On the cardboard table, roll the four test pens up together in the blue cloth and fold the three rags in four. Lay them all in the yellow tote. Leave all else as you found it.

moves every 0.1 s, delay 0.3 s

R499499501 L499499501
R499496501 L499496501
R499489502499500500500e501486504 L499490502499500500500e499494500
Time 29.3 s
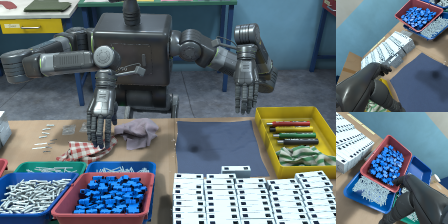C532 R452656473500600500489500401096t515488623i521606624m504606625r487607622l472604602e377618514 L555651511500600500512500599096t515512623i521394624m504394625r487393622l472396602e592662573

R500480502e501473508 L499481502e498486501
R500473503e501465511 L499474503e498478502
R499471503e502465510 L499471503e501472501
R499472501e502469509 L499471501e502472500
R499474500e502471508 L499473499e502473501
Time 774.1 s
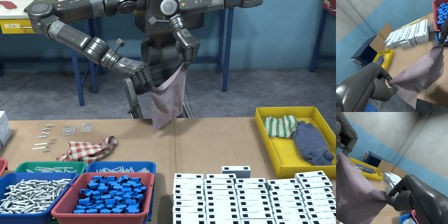C532 R482645522547588488577453456000t515540625i519553626m507545563r490543556l478541551e380596584 L513644564501600490434508574000t515461624i517447625m506455563r490457556l478458551e573583593

R522497487503492506500 L499500500501496501500
R523497488503492507500 L499500500501496501500
R524497491503493509500 L498500500501496500500
R524497492503493510500 L498500501501496500500e491499498
R525498493503494510500e536483477 L498500501501496500500
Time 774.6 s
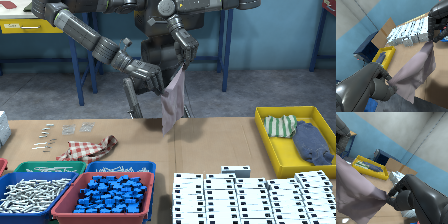C532 R492645515537593499587465465000t515540625i519553626m507545563r490543556l478541551e394581567 L512644564500600493428505570000t515461624i517447625m506455563r490457556l478458551e571585592

R524498493503494510500e535486480 L498500501500496500500
R525497493502494510500 L497499501500496500500
R524499493502494511500 L497501501501497500500
R525498493502494511500e539494484 L498500501501496501500
R525497494503494511500e537501485 L498500501501496501500
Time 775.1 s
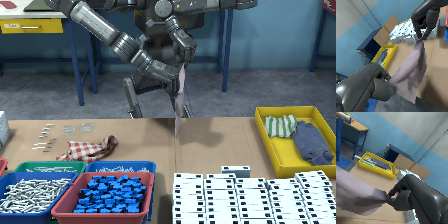C532 R503645511521598508595482473000t515540625i519553626m507545563r490543556l478541551e413571555 L511645564501600494424505565000t515461624i517447625m506455563r490457556l478458551e568584591

R517498497502496507500e525502490
R507498499 L499499501
hold
hold
hold
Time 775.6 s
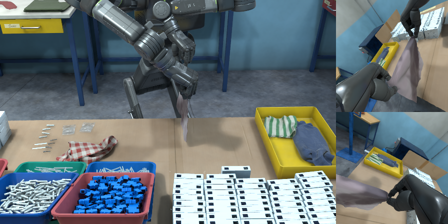C532 R512644508506599513598497481000t515540625i519553626m507545563r490543556l478541551e428569549 L510645564500600495421503561000t515461624i517447625m506455563r490457556l478458551e566585591

hold
hold
hold
R501499502500499500500
hold
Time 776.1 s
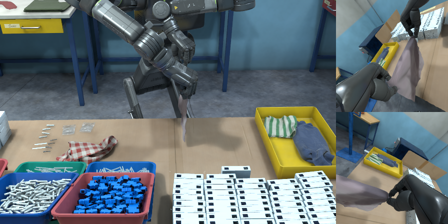C532 R511644508506599512598496481000t515540625i519553626m507545563r490543556l478541551e428569549 L510645564500600495421503561000t515461624i517447625m506455563r490457556l478458551e566585591

hold
R500498501
hold
hold
hold
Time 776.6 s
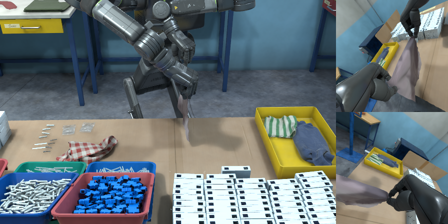C532 R511644509506599513598496481000t515540625i519553626m507545563r490543556l478541551e428570549 L510645564501600495421503561000t515461624i517447625m506455563r490457556l478458551e566585591

hold
hold
hold
hold
hold
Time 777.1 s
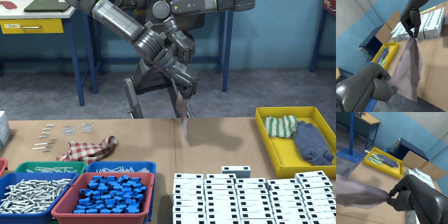C532 R511644508506599513598496481000t515540625i519553626m507545563r490543556l478541551e428570549 L510645564501600495421503561000t515461624i517447625m506455563r490457556l478458551e566585591

hold
hold
R499499502500501500500
R488498505499504496500 L502497502499502500500
R476497509497508492500 L503496503499504500500
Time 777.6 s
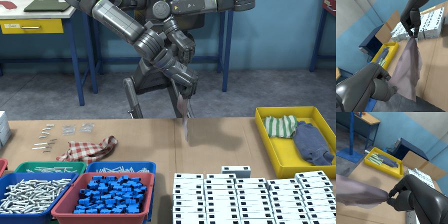C532 R511644508506599513598496481000t515540625i519553626m507545563r490543556l478541551e428570549 L510645564501600495421503561000t515461624i517447625m506455563r490457556l478458551e566585591

R469496512497510490500 L503495503499505499500
R468496513497510489500 L503495503499506499500
R469497512497509489500 L505495502498506500500
R470498512497509489500 L505495502498505500500
R472499514496509490500 L505496502499505500500
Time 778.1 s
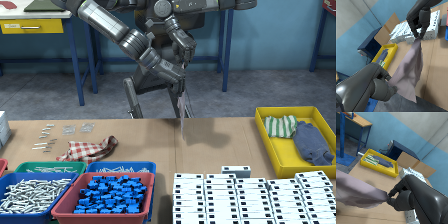C532 R500643512520598507594483469000t515540625i519553626m507545563r490543556l478541551e410572557 L511644564501600494426505567000t515461624i517447625m506455563r490457556l478458551e568584591

R472500516495510490500 L503497502499505500500
R472501518495510490500 L503498503498505500500
R473501520495509490500 L503500503498505499500
R478502520495508491500 L503500502498504499500
R482502519495507492500e475575549 L502500501498504499500
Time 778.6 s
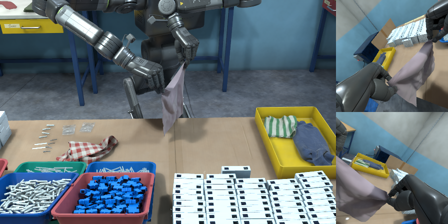C532 R485644520540591493581461455000t515540625i519553626m507545563r490543556l478541551e388583573 L513642565500600491433507574000t515461624i517447625m506455563r490457556l478458551e572582593

R482503517495507492500e484572552 L502500501498504499500
R477504517495509492500e490564560 L503501501498504499500
R480502516495508493500e497549553 L503500501499504500500
R488502510497505496500e500526532 L502500501
hold
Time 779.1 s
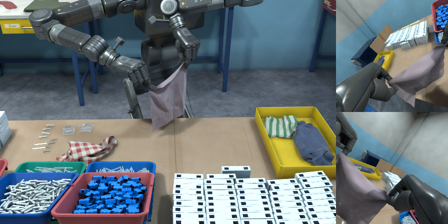C532 R476645528551584479568446450000t515540625i519553626m507545563r490543556l478541551e377616600 L514643565501599488438510578000t515461624i517447625m506455563r490457556l478458551e574582593

hold
R501500499
hold
hold
Re503509502
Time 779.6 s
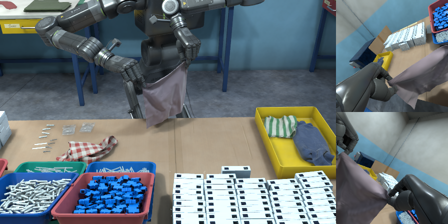C532 R472645530553581475564443449000t515540625i519553626m507545563r490543556l478541551e377622608 L514643565501599488440510579000t515461624i517447625m506455563r490457556l478458551e575581593

Re508524507
Re515536509
Re520541509
Re523542508
Re527542507
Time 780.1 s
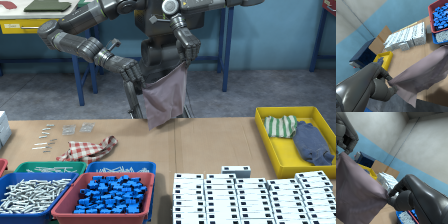C532 R472645530553581475564443449000t515540625i519553626m507545563r490543556l478541551e380630610 L514643565501599488440510579000t515461624i517447625m506455563r490457556l478458551e575581593

Re530540505
Re533538504
Re534534502
Re523521501
hold
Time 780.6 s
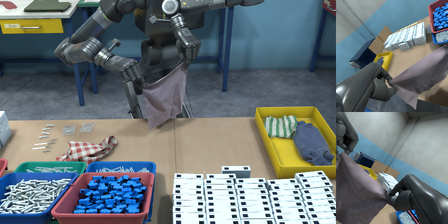C532 R472645530553581475564443449000t515540625i519553626m507545563r490543556l478541551e394651613 L514643565501599488439510579000t515461624i517447625m506455563r490457556l478458551e575582593

hold
hold
hold
R508499495501497501500 L501500500500499500500
R515499489502494502500 L500501499500497500500
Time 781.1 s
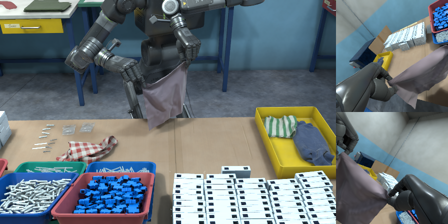C532 R472645530553581475564443449000t515540625i519553626m507545563r490543556l478541551e400656613 L514643565501599488439510579000t515461624i517447625m506455563r490457556l478458551e575581593

R519499486502493503500 L500501499501496500500
R519499486502493503500 L500501499502496501500
R519499487502493503500 L499501500502496501500
R518498487501494503500 L499501500501496501500
R518499487501494503500 L499500500501496501500
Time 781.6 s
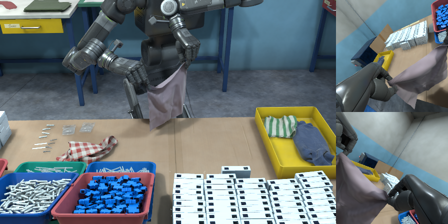C532 R480646524552584483571447454000t515540625i519553626m507545563r490543556l478541551e400653601 L514644565501599489435509576000t515461624i517447625m506455563r490457556l478458551e574582593

R519499487501493503500 L500500500501496501500
R519499487502493503500 L500501500501496500500
R517498487502494502500 L500501500501497500500
R511499492501496502500
hold
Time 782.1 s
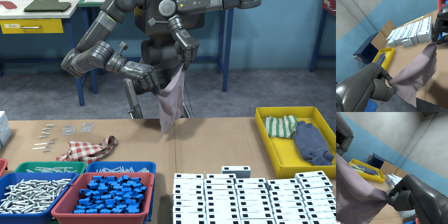C532 R488646517548587492579453461000t515540625i519553626m507545563r490543556l478541551e404649586 L513644564501600491430507571000t515461624i517447625m506455563r490457556l478458551e572584592

L500499501
R500498502
hold
hold
hold
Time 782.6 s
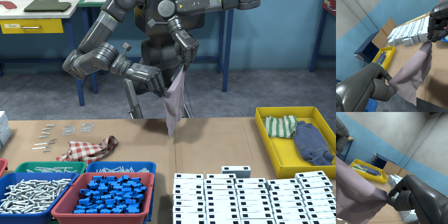C532 R490646516548588494581454463000t515540625i519553626m507545563r490543556l478541551e406648582 L513645564501600492430506571000t515461624i517447625m506455563r490457556l478458551e571584592

R511499497501497502500 L500500501501498501500
R522499494501494505500 L498501501501496501500
R528498492502493507500 L498502500501495500500
R528499492502493507500 L498502500501495500500
R527499492502493507500 L498502501501495500500
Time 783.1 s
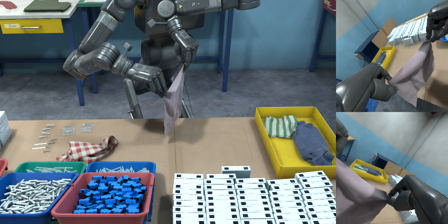C532 R494646515545589496583456466000t515540625i519553626m507545563r490543556l478541551e409647577 L512645564500600493428505569000t515461624i517447625m506455563r490457556l478458551e571585592

R526499492502493507500 L497501501501496501500
R527498492502493507500 L497501501501496501500
R525498493501494506500 L498501501501496500500
R516498496501496504500 L499501502501497500500
hold
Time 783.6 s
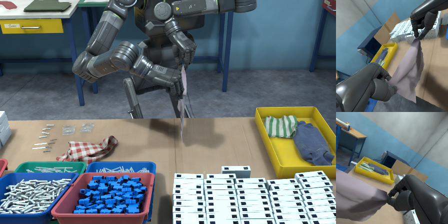C532 R509646510532594506592470476000t515541625i519553626m507545563r490543556l478541551e423642563 L511646564500600495422503562000t515461624i517447625m506455563r490457556l478458551e567587591

hold
R500499502
hold
hold
hold
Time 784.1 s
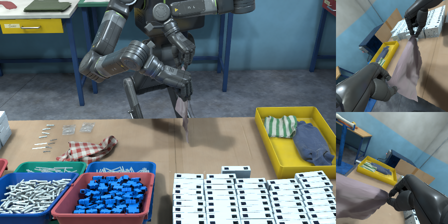C532 R511646509530595508594472478000t515541625i519553626m507545563r490543556l478541551e428640560 L510647564500600496421503561000t515461624i517447625m506455563r490457556l478458551e566588591

hold
hold
hold
hold
R500498502 L500499502
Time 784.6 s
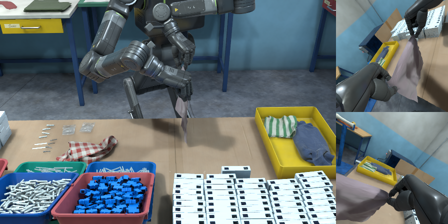C532 R511646509530595508594472478000t515541625i519553626m507545563r490543556l478541551e428640560 L510647564500600496421503561000t515461624i517447625m506455563r490457556l478458551e566588591

hold
hold
hold
R505504501500499503500 L505504501500500502500
R510509501500498506500 L510509501501499503500
